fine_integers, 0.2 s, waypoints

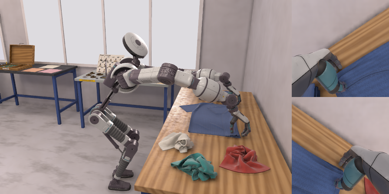R 892 -552 835, -13 3 -99, 96 -24 -14, 51, tips 21 22 153, 30 94 155, 6 94 155. L 1042 37 835, -13 3 -99, -96 24 13, 51, tips 21 -22 153, 30 -93 155, 6 -94 155. Base. Camera 282 -2073 1587, -2 95 -31, 100 2 0
89232,-55164,83466,-23879,-18642,1269,5085,2122,2243,15349,2989,9369,15489,575,9368,15455,104188,3718,83516,18770,-24120,-1629,5077,2125,-2233,15325,2980,-9348,15455,552,-9352,15451,0,0,0

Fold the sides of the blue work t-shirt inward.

89735,-55163,85470,-23879,-18644,1270,5148,2112,2260,15350,2966,9453,15426,623,9436,15378,104190,3723,85509,18768,-24121,-1629,5049,2160,-2197,15348,3009,-9397,15423,581,-9411,15438,0,0,0
